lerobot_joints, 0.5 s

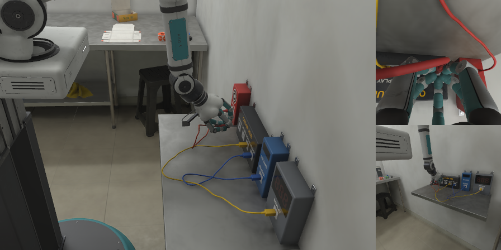R joints -16 58 114 4 -35 -37, 625 155 866, 66 15 -73, 45 70 55, 11, tips 0 -19 145, 17 0 144, 6 8 141, -7 9 142, -10 -4 141. Torso joints 825. Camera 398 -819 1511, 8 83 -55, 100 -6 4
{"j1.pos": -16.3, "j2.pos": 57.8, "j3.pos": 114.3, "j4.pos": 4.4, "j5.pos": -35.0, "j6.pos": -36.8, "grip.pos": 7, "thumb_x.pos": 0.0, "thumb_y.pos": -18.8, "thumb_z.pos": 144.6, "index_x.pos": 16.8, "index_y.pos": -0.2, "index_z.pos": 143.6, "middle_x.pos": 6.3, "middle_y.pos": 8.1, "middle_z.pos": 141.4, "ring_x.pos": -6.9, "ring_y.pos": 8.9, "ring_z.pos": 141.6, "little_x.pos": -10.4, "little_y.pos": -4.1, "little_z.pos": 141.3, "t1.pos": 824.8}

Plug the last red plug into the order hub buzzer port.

{"j1.pos": -16.0, "j2.pos": 59.0, "j3.pos": 112.1, "j4.pos": 3.8, "j5.pos": -34.2, "j6.pos": -36.6, "grip.pos": 0, "thumb_x.pos": 0.0, "thumb_y.pos": -13.5, "thumb_z.pos": 142.0, "index_x.pos": 8.5, "index_y.pos": -3.1, "index_z.pos": 140.4, "middle_x.pos": 5.2, "middle_y.pos": 6.2, "middle_z.pos": 140.7, "ring_x.pos": -5.6, "ring_y.pos": 7.7, "ring_z.pos": 140.5, "little_x.pos": -9.1, "little_y.pos": -2.7, "little_z.pos": 140.4, "t1.pos": 824.8}
